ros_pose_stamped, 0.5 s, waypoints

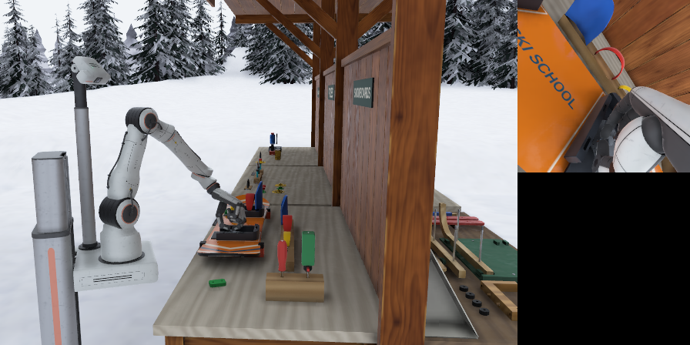R 536 173 68, -9 -30 -95, 96 -28 0, 0, tips 24 52 155, 26 77 157, 9 62 97, -14 58 87, -31 57 78. Base. Camera 46 -1780 677, 30 94 -17, 95 -30 0
pose: {position: {x: 0.5360, y: 0.1734, z: 0.0684}, orientation: {x: 0.790, y: 0.593, z: -0.127, w: 0.093}}
gripper: {position: 0.0000}
thumb: {thumb_x: 0.0240, thumb_y: 0.0521, thumb_z: 0.1549}
index: {index_x: 0.0261, index_y: 0.0771, index_z: 0.1570}
middle: {middle_x: 0.0094, middle_y: 0.0625, middle_z: 0.0972}
ring: {ring_x: -0.0143, ring_y: 0.0576, ring_z: 0.0866}
little: {little_x: -0.0305, little_y: 0.0569, little_z: 0.0784}
base: {forward: 0.0000, left: 0.0000, turn_left: 0.000}

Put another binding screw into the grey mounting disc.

pose: {position: {x: 0.5362, y: 0.1735, z: 0.0658}, orientation: {x: 0.789, y: 0.593, z: -0.127, w: 0.093}}
thumb: {thumb_x: 0.0243, thumb_y: 0.0551, thumb_z: 0.1536}
index: {index_x: 0.0265, index_y: 0.0745, index_z: 0.1557}
ring: {ring_x: -0.0146, ring_y: 0.0579, ring_z: 0.0863}
little: {little_x: -0.0299, little_y: 0.0568, little_z: 0.0783}
base: {forward: -0.0003, left: 0.0003, turn_left: 0.000}
